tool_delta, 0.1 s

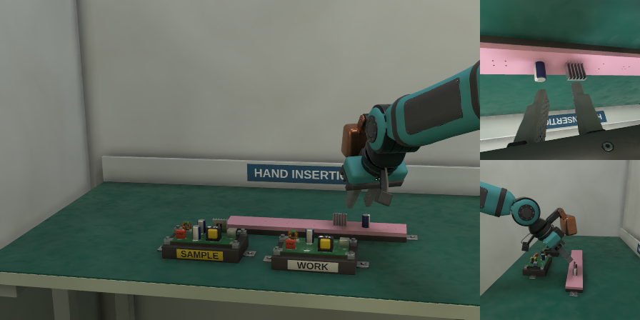R 227 406 1301, -16 77 62, -97 -1 -24, 28. Camera 491, -1 24 97, 100 2 0

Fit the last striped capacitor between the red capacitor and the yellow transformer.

R502479517514497515500
